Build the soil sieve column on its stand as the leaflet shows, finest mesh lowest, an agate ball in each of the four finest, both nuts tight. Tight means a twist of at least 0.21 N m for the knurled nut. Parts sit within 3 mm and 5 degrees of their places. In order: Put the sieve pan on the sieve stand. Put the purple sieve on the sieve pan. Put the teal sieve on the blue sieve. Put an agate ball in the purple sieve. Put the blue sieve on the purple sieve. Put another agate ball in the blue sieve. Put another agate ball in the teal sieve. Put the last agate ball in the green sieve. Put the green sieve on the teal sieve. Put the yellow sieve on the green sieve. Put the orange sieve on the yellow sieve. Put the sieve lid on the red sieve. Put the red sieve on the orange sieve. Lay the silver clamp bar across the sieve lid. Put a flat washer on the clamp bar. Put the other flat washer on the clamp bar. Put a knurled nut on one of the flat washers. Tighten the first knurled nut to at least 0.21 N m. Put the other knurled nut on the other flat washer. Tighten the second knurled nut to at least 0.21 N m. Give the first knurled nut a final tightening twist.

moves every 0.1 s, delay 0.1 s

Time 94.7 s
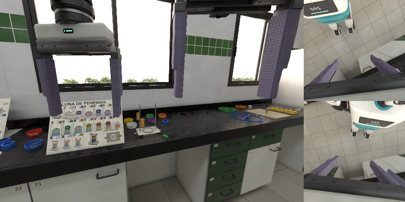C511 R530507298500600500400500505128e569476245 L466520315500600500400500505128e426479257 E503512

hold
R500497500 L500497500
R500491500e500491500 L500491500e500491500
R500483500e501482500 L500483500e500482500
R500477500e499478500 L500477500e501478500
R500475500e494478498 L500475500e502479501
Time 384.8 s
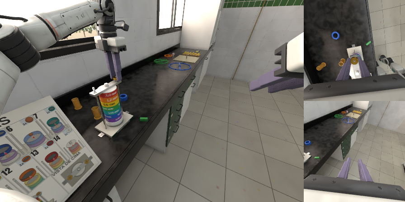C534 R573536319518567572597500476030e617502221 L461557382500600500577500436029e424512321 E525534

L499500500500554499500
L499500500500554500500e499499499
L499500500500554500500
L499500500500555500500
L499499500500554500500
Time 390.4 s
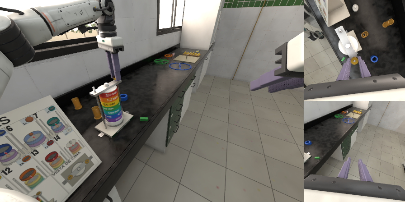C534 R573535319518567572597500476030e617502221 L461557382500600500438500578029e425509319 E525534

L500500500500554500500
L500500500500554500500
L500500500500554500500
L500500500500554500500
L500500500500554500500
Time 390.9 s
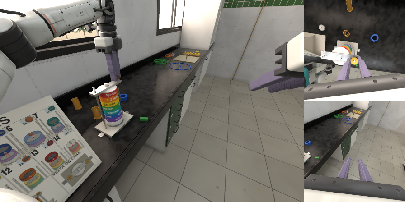C534 R573535319518567572597500476030e617502221 L461557382500600500533500594028e425510320 E525534

L500500500500554499500
L500500500500554499500
L500500500500554500500
L500500499500554500500e499499499
L500500499500554500500
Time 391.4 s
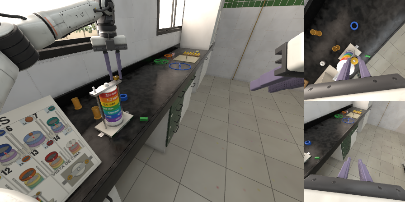C534 R573535319518567572597500476030e617502221 L461557382500600500598500521028e425512320 E525534

L499500499500554500500
L499500500500554500500
L499500500500554500500
L499500500500554500500
L499500500500554500500
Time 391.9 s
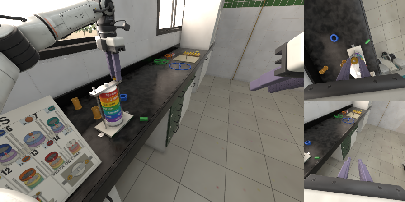C534 R573536319518567572597500476030e617502221 L461557382500600500569500428028e424512321 E525534

L499500500500554500500
L499500500500554500500
L499500500500554500500
L499500500500554500500e500498499
L499500500500554500500
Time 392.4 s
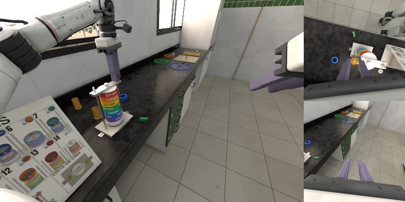C534 R573536319518567572597500476030e617502221 L461557382500600500475500403028e424514321 E525534

L499500500500554500500
L499499500500554500500
L499499500501555500500
L499499500501555500500
L499499500500551500510
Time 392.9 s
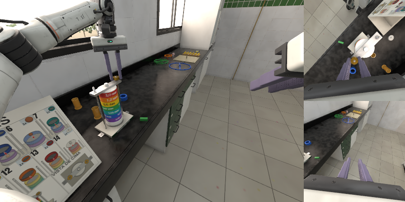C534 R573536319517567572597500476030e617502221 L461557382500600500404500471028e424514321 E525534

L499499500500534500500
L499499500500516500500
hold
hold
hold
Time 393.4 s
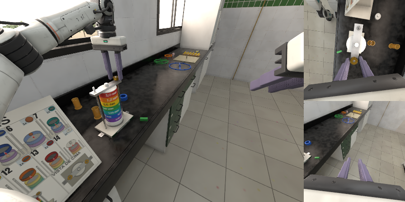C534 R573535319518567572597500476030e617502221 L461557382500600500403500524038e424515322 E525534

hold
hold
hold
L501500500500477500500
L501500500500454500500
L500500500500446500500e499496498
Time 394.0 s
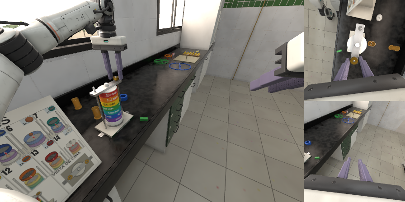C534 R573536319518567572597500476030e617502221 L461557382500600500401500510038e424515322 E525534

L500500500500446500500
L500500500500445500500
L500500500500445500500
L499500500500445500500
L500500500500445500500
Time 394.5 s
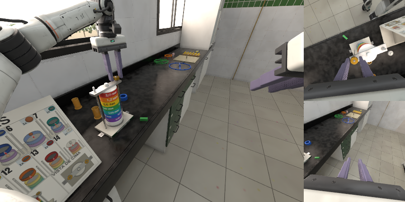C534 R573535319518567572597500476030e617502221 L461557382500600500440500420038e424514321 E525534

L500500500500445500500
L500500500500445500500
L500500500500445500500e500495498
L500500500500445500500
L500500500500445500500
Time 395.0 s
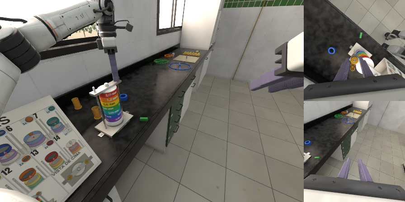C534 R573535319518567572597500476030e617502221 L461557382500600500538500408038e424512321 E525534

L500500501500445500500
L500500501500446500500
L500500500500446500500
L500500500500445500500
L500500500500445500500
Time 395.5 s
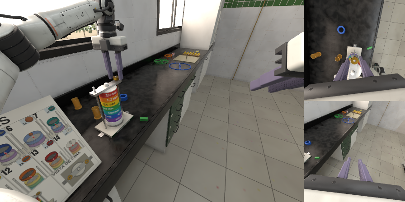C534 R573535319518567572597500476030e617502221 L461557382500600500599500485038e425512320 E525534

L500500500500445500500e500495498
L500500500500445500500
L500499500500445500500
L500500500500445500500
L500500500500445500500
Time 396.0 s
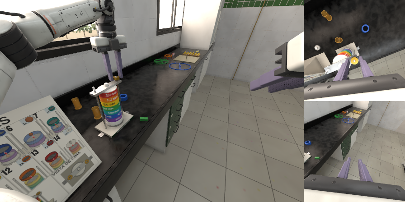C534 R573535319518567572597500476030e617502221 L461557382500600500563500578038e425510320 E525534

L500500499500445500500
L500500499500445500500
L500500500499445500500
L500500500499445500500e503494498
L501501500500449500484
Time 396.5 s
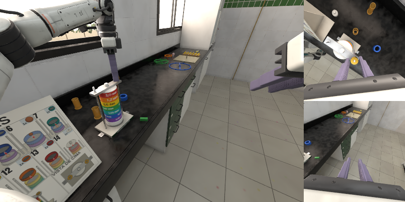C534 R573535319518567572597500476030e617502221 L461557382500600500465500594038e424509319 E525534

L502500500500466500500e505487495
L500500500500485500500e508480492
L499499500500497500500
L499499500500507500500
L499499500500527500500
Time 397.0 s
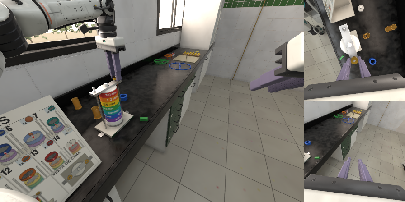C534 R573535319518567572597500476030e617502221 L461557382500600500423500564028e427503317 E525534

L499499500500545500500
L499499500500552500494
L499499500500553500500e498501500
L499499500500554500500
L499499500500554500500
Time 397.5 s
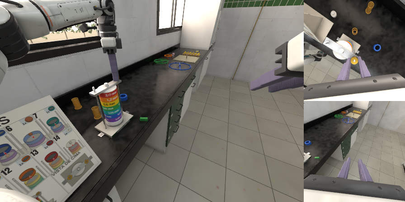C534 R573535319518567572597500476030e617502221 L461557382500600500489500599028e426504317 E525534

L499499500500554500500
L499499500500554500500
L499499500500554500500
L499499500500554500500
L499499500500554500500
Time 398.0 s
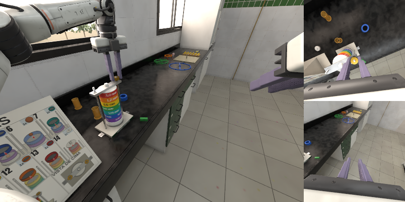C534 R573536319518567572597500476030e617502221 L461557382500600500579500561028e425507318 E525534

L499499500500554500500e500501500
L499499500500554500500
L499499500500554500500
L499499500500555500500
L500499500500555500500
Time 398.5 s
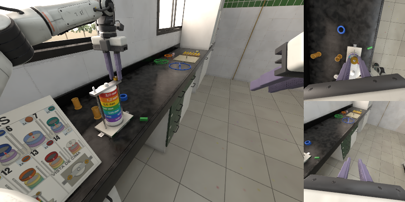C534 R573535319518567572597500476030e617502221 L461557382500600500594500465028e425508319 E525534

L500499500500554500500
L500499500500554500500e501500500
L500499500500554500500
L500499500500554500500
L500499500500554500500
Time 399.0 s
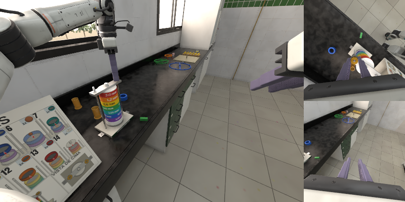C534 R573535319518567572597500476030e617502221 L461557382500600500519500402028e424509319 E525534

L500499500500554500500
L500498500500554500500
L500498500500554500500
L500498500500554500500e501499500
L500498500500554500500
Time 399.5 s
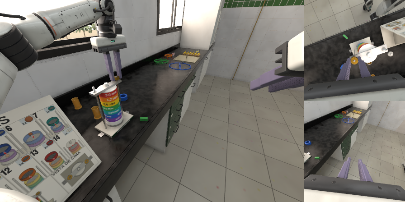C534 R573535319518567572597500476030e617502221 L461557382500600500426500432028e424511320 E525534

L500498500500554500500
L499498500500551500510
L499498500500535500500
L499498500500516500500
L499498500500505500500
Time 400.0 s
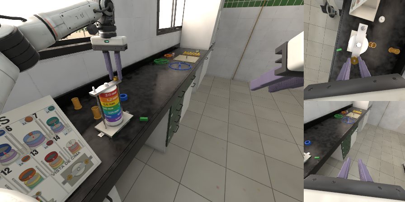C534 R573535319518567572597500476030e617502221 L461557382500600500401500516028e424512320 E525534

hold
hold
hold
hold
hold
L500501499500477500500
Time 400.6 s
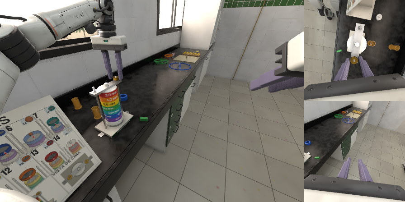C534 R573535319518567572597500476030e617502221 L461557382500600500402500520038e424512321 E525534

L500500500500455500500
L500500500500447500500e500494498
L501500500500446500500
L500500500500446500500
L500500500500446500500
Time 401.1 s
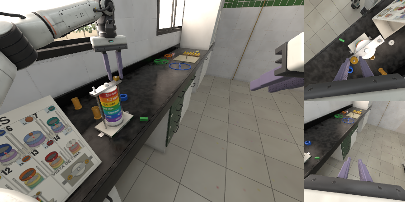C534 R573535319518567572597500476030e617502221 L461557382500600500426500433038e424511320 E525534

L500500500500446500500
L500500500500446500500
L500500500500446500500
L500500500500447500500
L500500500500447500500e500495498
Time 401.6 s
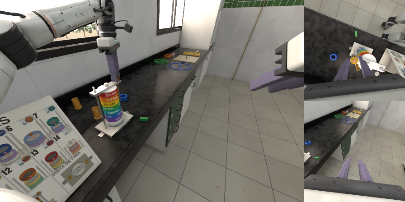C534 R573535319518567572597500476030e617502221 L461557382500600500508500400038e425510320 E525534

L500500500500449500484
L501499500500466500500
L500500500500485500500
L500500500500497500500
L499500500500507500500
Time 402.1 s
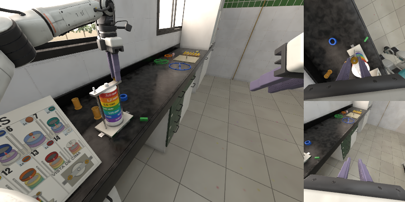C534 R573536319518567572597500476030e617502221 L461557382500600500565500424029e425509319 E525534

L499500500500526500500
L499500500500543500493
L499500500500551500504
L499500500500552500500
L499500500500552500500
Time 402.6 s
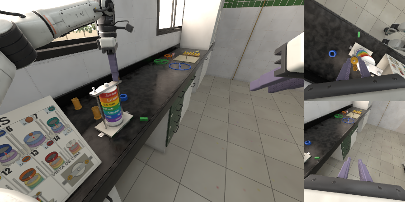C534 R573536319517567572597500476030e617502221 L461557382500600500505500400029e424510320 E525534

L499500500500553500500e500500500
L499500500500553500500
L499500500500552500500
L499500500500552500500
L499500500500553500500
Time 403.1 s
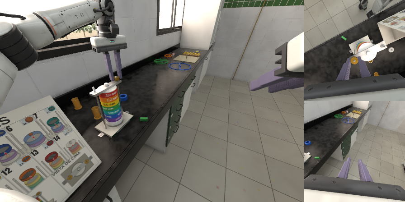C534 R573536319518567572597500476030e617502221 L461557382500600500419500441029e424511320 E525534

L499500500500553500500
L499500500500549500510
L499500500500533500500
L501500500500516500500
hold
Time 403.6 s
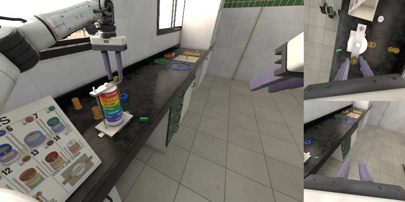C534 R573536319518567572597500476030e617502221 L461557382500600500401500516039e424513321 E525534

L501500500500501500500
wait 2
L500500500500500500503
hold
L500492500
L500480500
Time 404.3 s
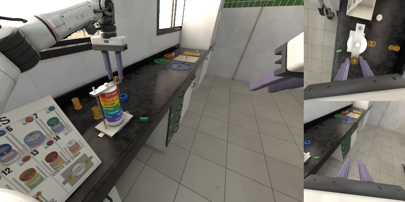C534 R573536319518567572597500476030e617502221 L461557382500600500402500519039e424513321 E525534

L500471500502497500503
L500468501505493499500e504483493
L499474502508490499500
L499486503510488500500
L499495504510486500500
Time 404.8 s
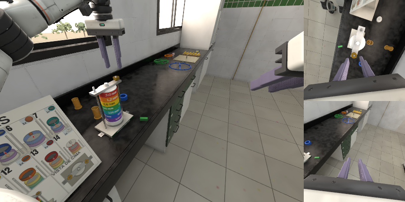C534 R573535319518567572597500476030e617502221 L461543383501600509400500508042e426506318 E525534

L499498503510485500500
L494497499507488500500
L486494493499493499500
L475493485491495498500
L464492478487495498500e490495493
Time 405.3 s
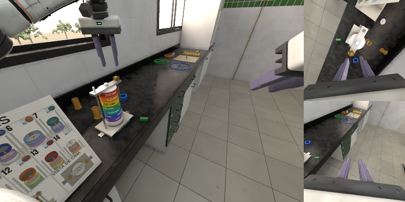C534 R573535319517567572597500476030e617502221 L457540381498599517401500487042e418505315 E525534

L462493476488495498500e487491490
L471494480491495498500e490492491
L482497488494497499500e495496495
L493499496
hold
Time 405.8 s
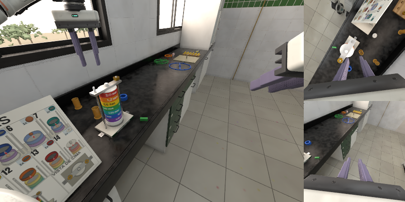C534 R573535319518567572597500476030e617502221 L442538372501600500402501480042e412503311 E525534

hold
hold
B500500503
B498500512
B496500524
L498500499500499500500 B495500537
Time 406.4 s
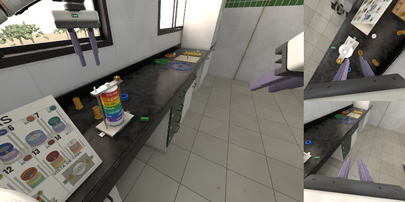C534 R573535319517567572597500476030e617502221 L442538372500600500402500480042e412503311 E525534

R498499500 B493500548
L498500500 B492499557
R499500500 B491499565
B490499571
R499500500 B489500575
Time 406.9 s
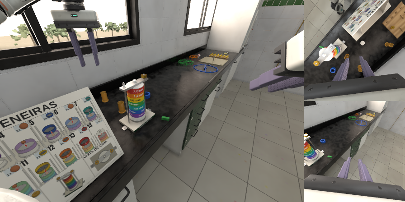C534 R573535319517567572597500476030e616502224 L441538372500600500402500479042e409503308 E525534

B489500576
B489499575
R501500500 L500500499 B490499571
B491499566
B492499559
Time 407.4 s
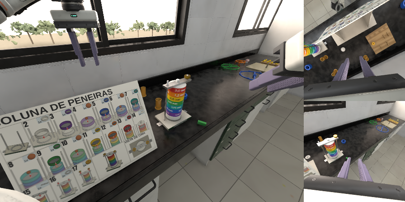C534 R573535319518567572597500476030e617502222 L441538372500600500402500479042e412503311 E525534

L501500501 B493500550
B494500539
B496500527
R501500499 L501500500 B498500514
R502500499 L502500501
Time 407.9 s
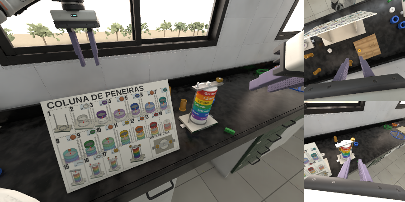C534 R573535319518567572597500476030e617502222 L441538372500600500402501479042e412503311 E525534

L502500501
hold
hold
hold
L499511501500497500500
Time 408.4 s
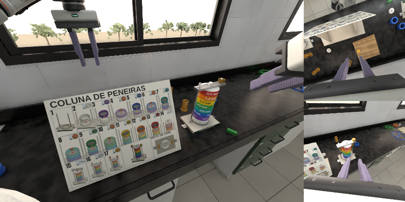C534 R573535319518567572597500476030e617502221 L442538372500600500402500479042e412503311 E525534

L497524503500493500500
L495537505500489500500
L494546506500486500500
L493550506500485500500
L493550506500485500500
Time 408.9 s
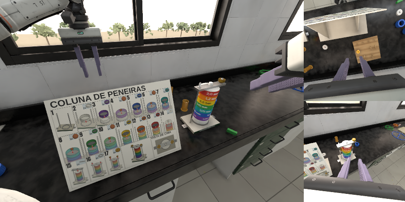C534 R573535319517567572597500476030e617502221 L440552374500600500407500464042e407509311 E525534

L493550505500485500500e488517499
L492550505500485500500e489516498
L492550503500485499500e489517498
L491551502500485499500e490517498
L490550502501485500500
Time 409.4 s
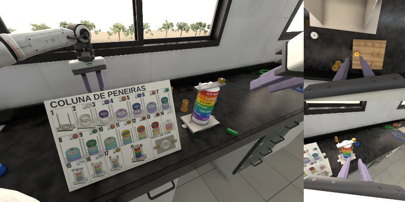C534 R573535319517567572597500476030e617502221 L435583377500600500423500437042e399521311 E525534

L490547501501486500500
L492538500500489500500e493517498
L494528500500492500500e496514500
L497515500500495499500
hold
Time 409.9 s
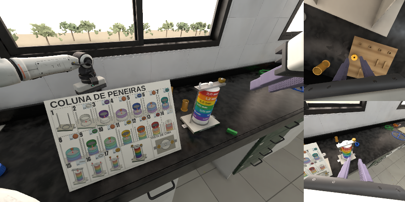C534 R573535319518567572597500476030e617502221 L431603377500600500437499422042e397528311 E525534

hold
hold
hold
hold
L501509501500500500497
L501518501
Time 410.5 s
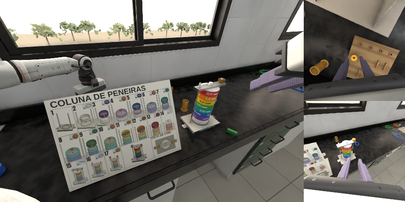C534 R573535319518567572597500476030e617502221 L431604377500600500438500421042e397529311 E525534

L501519500
L500514500
L500507500
hold
hold
